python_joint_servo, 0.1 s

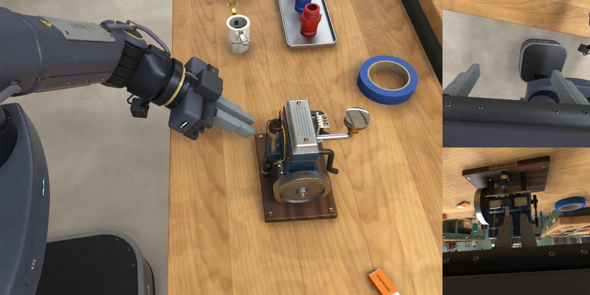R joints -38 53 9 98 -93 59 -60, 532 58 125, 75 -18 -63, 21 98 -2, 11. L joints -6 -1 -4 88 -20 94 1, 368 315 346, 0 0 -100, 0 -100 0, 110. Torso joints 481. Camera 462 -334 652, 4 56 -83, 99 -14 -4
right.servo_j([-0.655, 0.931, 0.154, 1.714, -1.629, 1.026, -1.043])
right.gripper.move(0.011)
left.servo_j([-0.101, -0.015, -0.067, 1.530, -0.351, 1.635, 0.013])
left.gripper.move(0.110)
torso.move(0.481)

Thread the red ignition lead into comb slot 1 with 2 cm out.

right.servo_j([-0.625, 0.920, 0.131, 1.756, -1.741, 0.924, -1.155])
